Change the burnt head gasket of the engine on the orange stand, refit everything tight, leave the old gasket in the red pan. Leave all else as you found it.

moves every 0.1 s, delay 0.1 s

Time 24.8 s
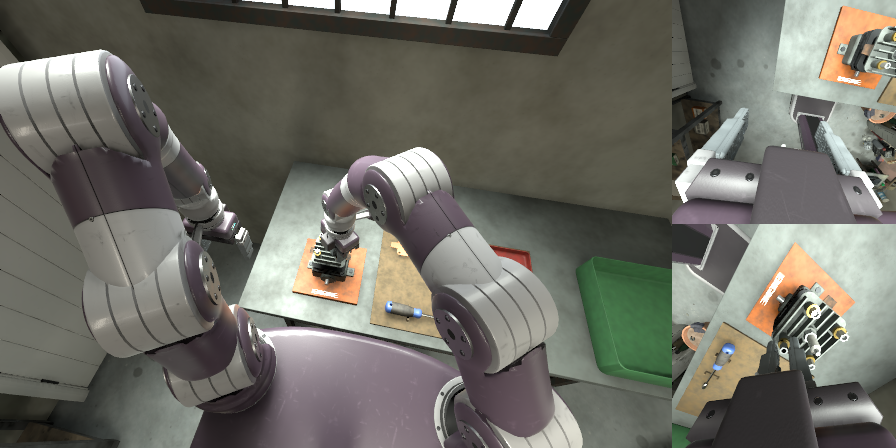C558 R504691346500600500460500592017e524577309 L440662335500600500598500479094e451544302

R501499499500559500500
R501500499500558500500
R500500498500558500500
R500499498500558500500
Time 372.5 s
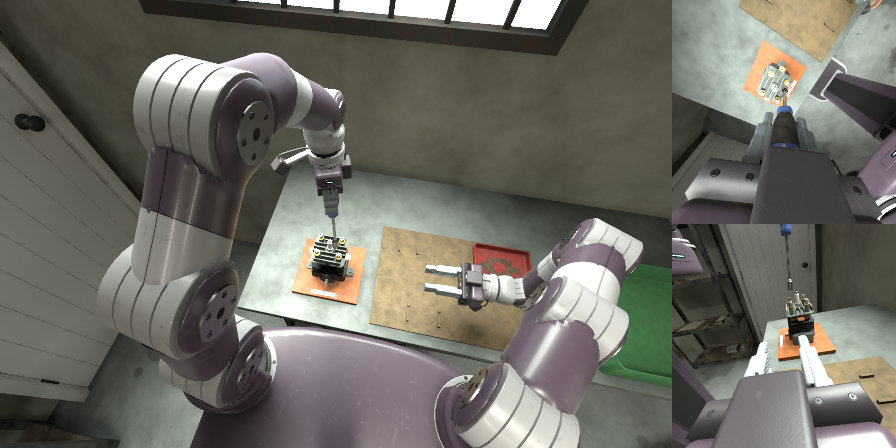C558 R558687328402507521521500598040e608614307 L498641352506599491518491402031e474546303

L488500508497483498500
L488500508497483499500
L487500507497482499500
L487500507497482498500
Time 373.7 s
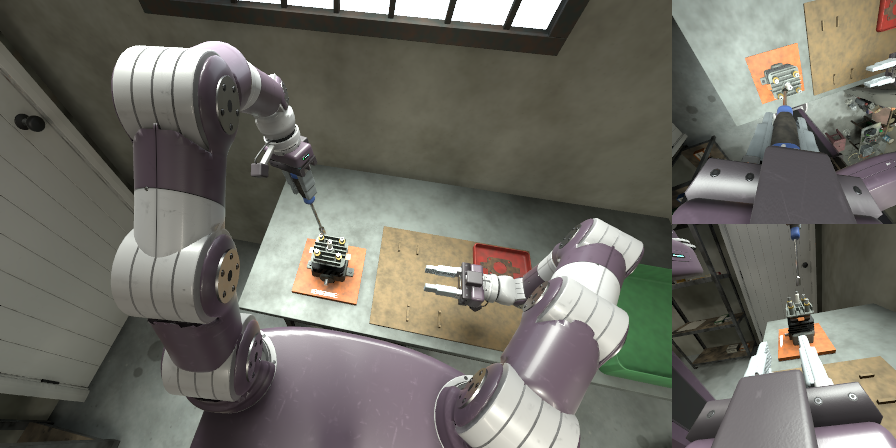C558 R558687328402508521521500598040e608614307 L483642362524596489583474450031e465547311

L489501503497482499500
L490504503497484498500
L492509502498487498500
L494513501499491499500
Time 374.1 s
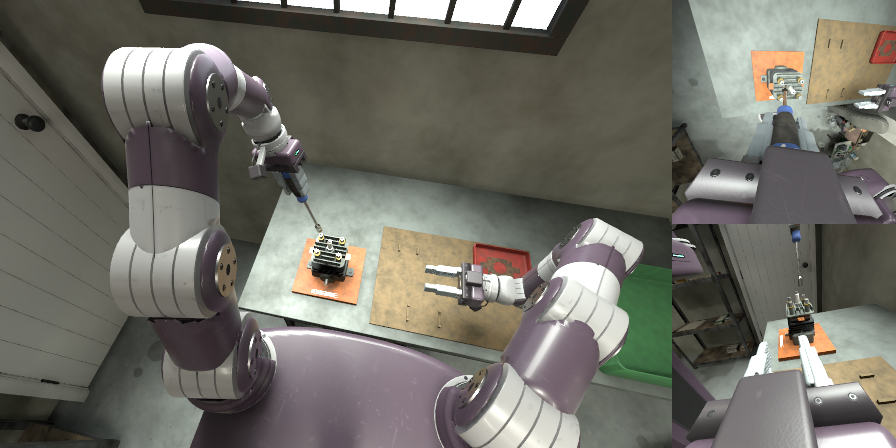C558 R558687328402508521521500598040e608614307 L480644364528596491590471469031e462549313

L497516500
L499513499
hold
hold
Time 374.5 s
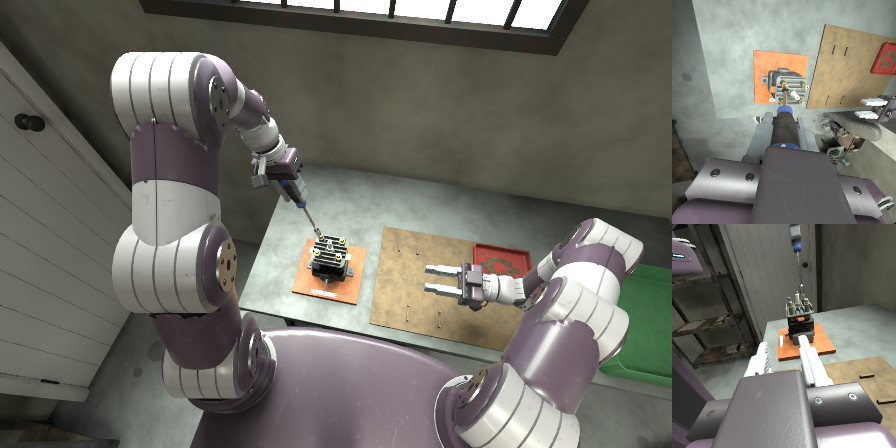C558 R558687328402508521521500598040e608614307 L479650364528595491591470472031e462551315

hold
L499499499
hold
L499501500500500499500
L499502500500500498500
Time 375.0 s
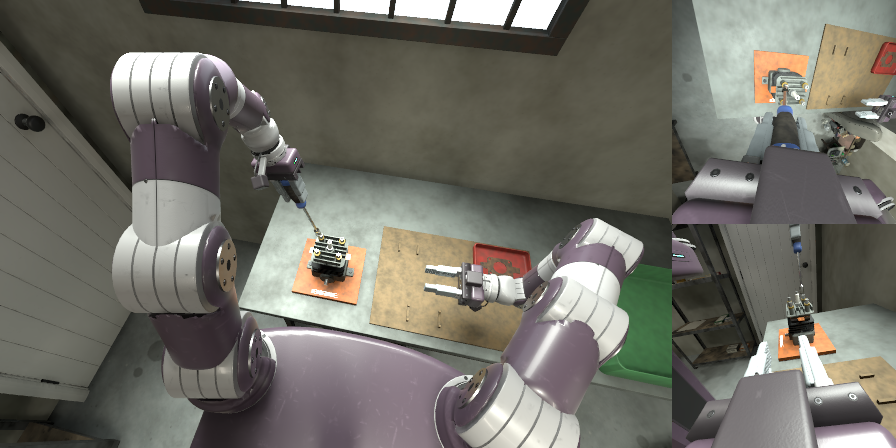C558 R558687328402508521521500598040e608614307 L479650364528595491591470472031e462551316

L499502499
L499502499
L501501498
L502499498
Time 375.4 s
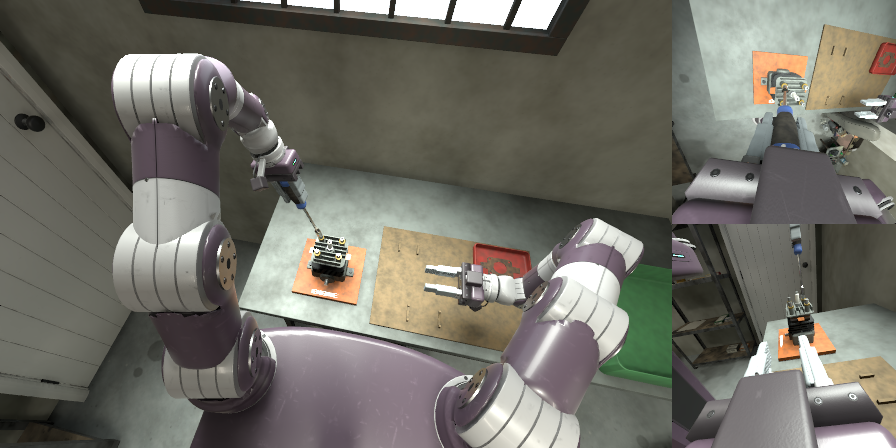C558 R558687328402508521521500598040e608614307 L479651364530595491591469472031e461552316

L503499497
L503500496
L503500498
L504500501499500500500
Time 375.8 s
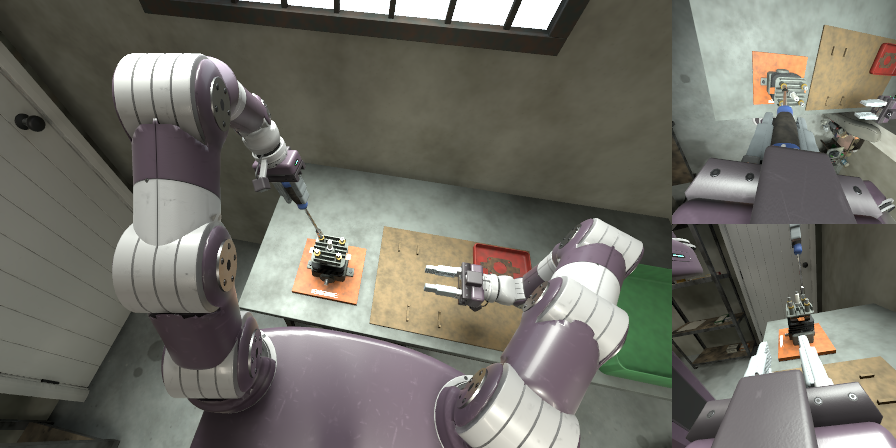C558 R558687328402508521521500598040e608614307 L480651364529595492591470472031e462551316

L507499499499496503500
L510498495500493506500
L512498495500491508500
L513498497500492508500
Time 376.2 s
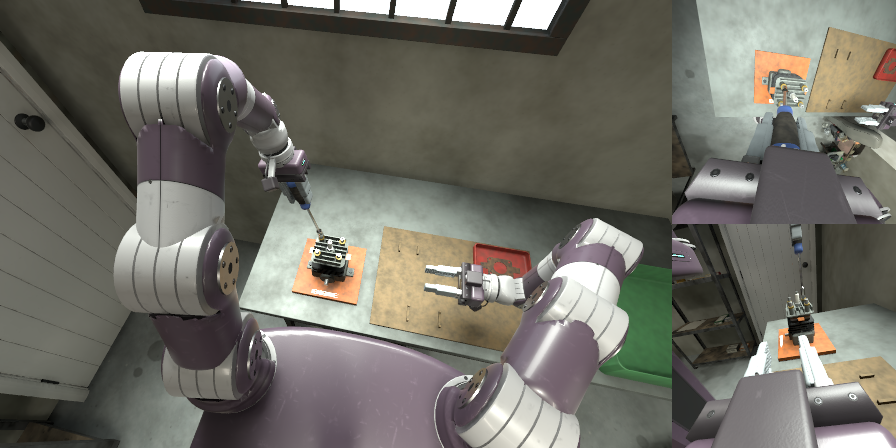C558 R558687328402508521521500598040e608614307 L483650363522597494595477479031e466549313

L511499498500497506500
L509500497501503504500
L506501497502509502500
L504502498502514501500
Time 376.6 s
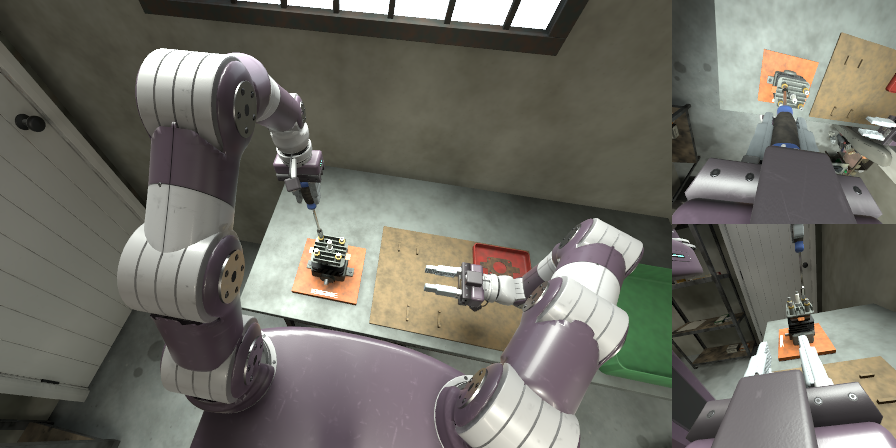C558 R558687328402508521521500598040e608614308 L488649363510599496597489480031e471549312

L503502498501516500500
L503502499501515501500
L505500498501507503500
L507499497501500504500
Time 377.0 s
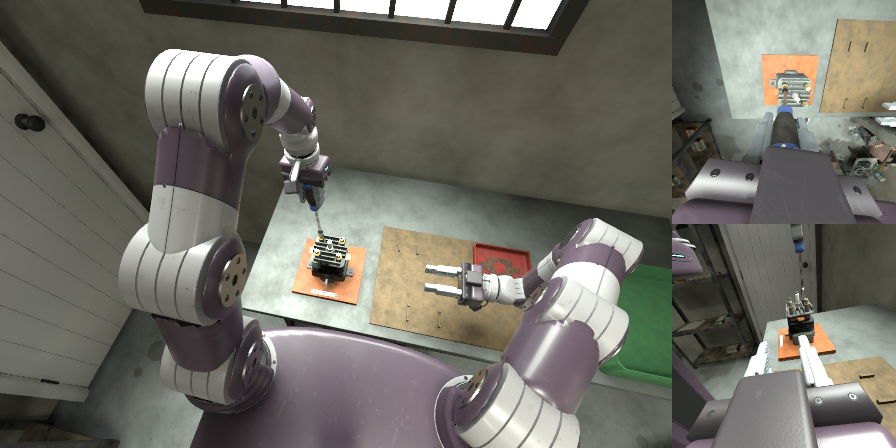C558 R558687328402508521521500598040e608614307 L489650362506600496591493460031e473549312

L506499497501496504500
L504499498500496503500
L502500499500498501500
hold
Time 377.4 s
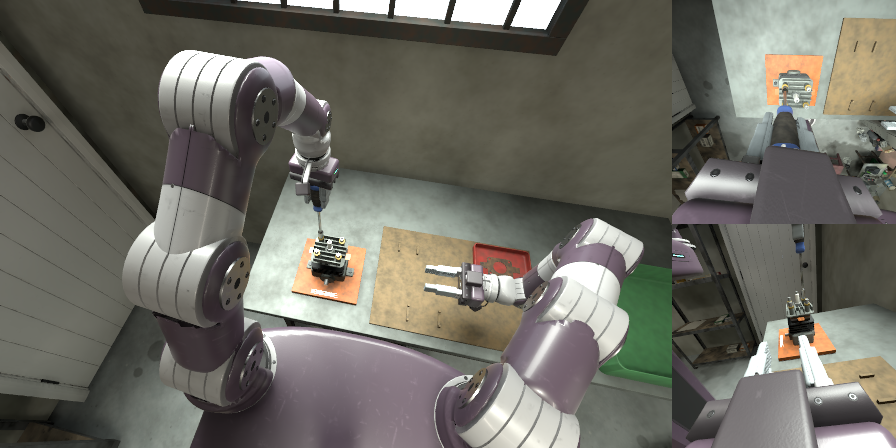C558 R558687328402508521521500598040e608614307 L492650362500600498593500464031e475549312

hold
hold
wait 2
L500499498
hold
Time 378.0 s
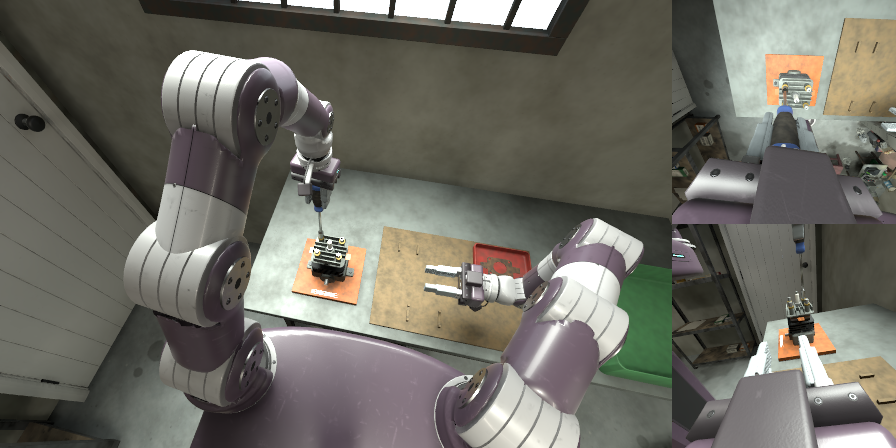C558 R558687328402508521521500598040e608614307 L492651362500600498593500464031e475549312

hold
hold
L500499499500507499500
L500500499500515499500
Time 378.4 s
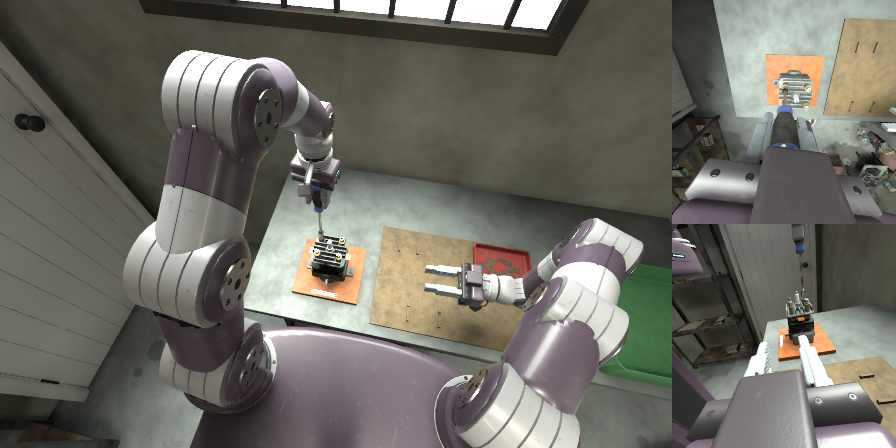C558 R558687328402508521521500598040e608614307 L492651361499600498593500463031e475549311

L500500499499518499500
L499501499499519499500
L499501499500520499500
L500501499500520499500
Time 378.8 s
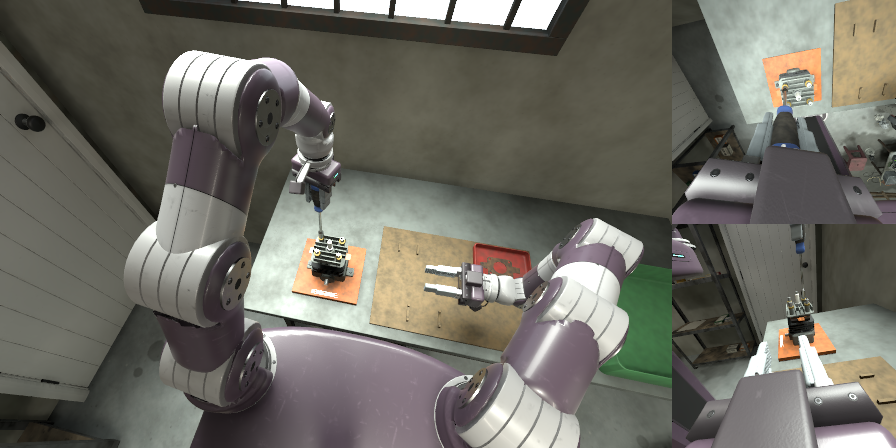C558 R558687328402508521521500598040e608614308 L492651362499600498580500440031e475549312

L500501499499520499500
L499501499499519499500
L499501499499520499500
L500501499499519499500
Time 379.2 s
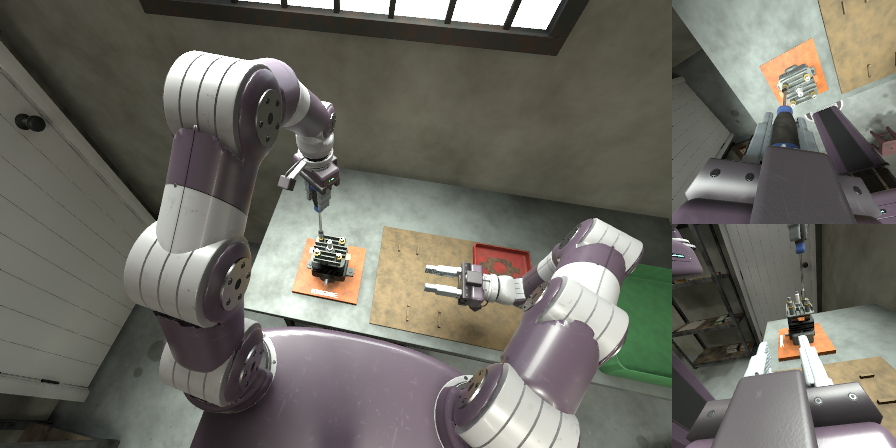C558 R558687328402508521521500598040e608614308 L492651362499600499561500421031e476549312

L500501499499515499500
L499501499499511499500
L499501499499509499500
L499501499499508500500
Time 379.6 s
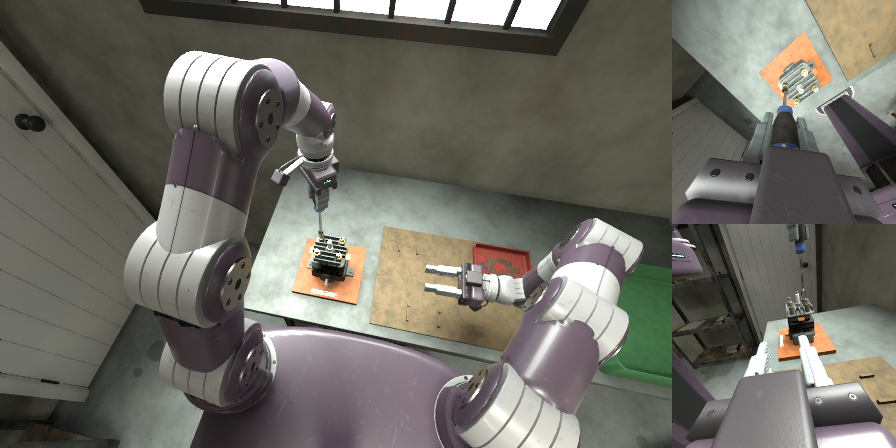C558 R558687328402508521521500598040e608614308 L492651362498600499546500411031e476549312

L500501499499508500500
L499501499499508500500
L499501499499508499500
L499501499499509499500
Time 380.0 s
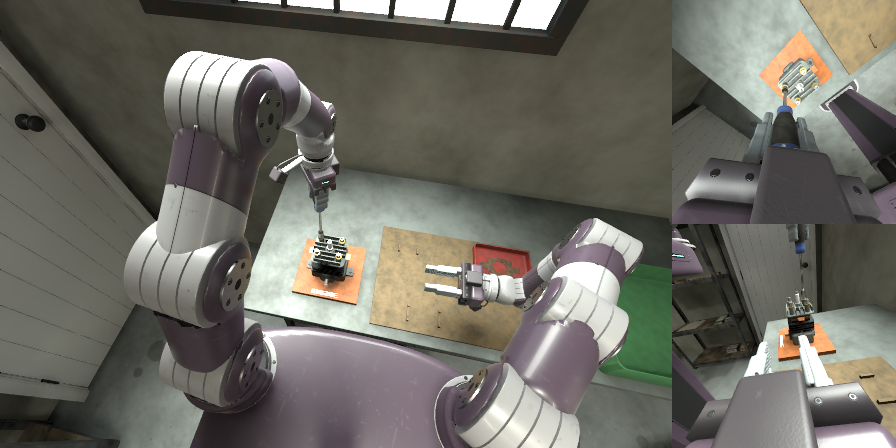C558 R558687328402508521521500598040e608614308 L492651362498600499538500407031e476549312

L499501499499509500500
L500501499499508500500
L499501499499508500500
L499501499499509500500
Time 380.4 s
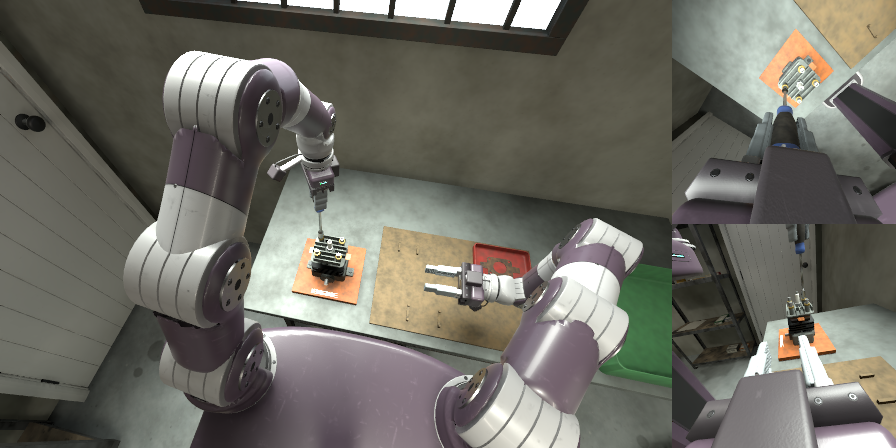C558 R558687328402508521521500598040e608614308 L492651362498600499529500404031e476549312

L499501499499509500500
L499501499499509500500
L499501499499509500500
L499501499499508500500
